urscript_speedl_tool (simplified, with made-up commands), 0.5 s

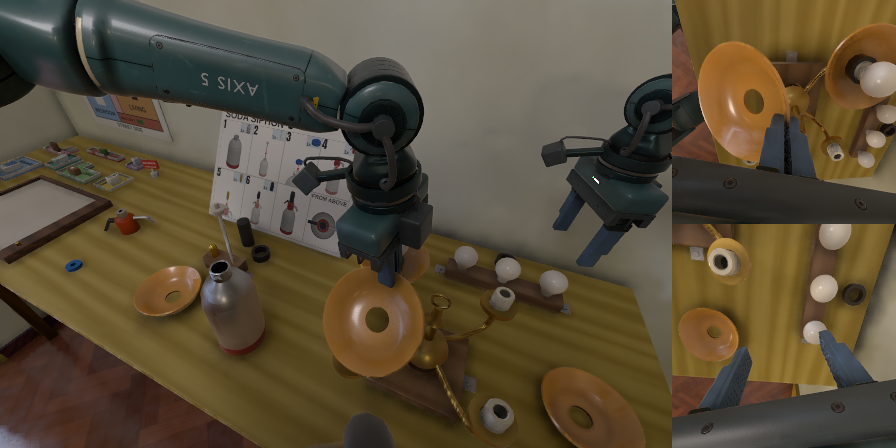R 370 314 345, 0 100 1, 11 -1 99, 70. L 66 285 251, 16 99 3, 58 -12 80, 3. Base. Camera 529, 0 63 77, 100 0 0

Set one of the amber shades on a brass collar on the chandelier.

right: speedl(in_tool([0.000, 0.000, 0.000, 0.00, 0.00, 0.00]), a=5)
right: rq_move(93)
left: speedl(in_tool([-0.126, -0.039, 0.004, 0.27, -0.34, -1.54]), a=5)
left: rq_move(247)
set_base([0.000, 0.000, 0.000])
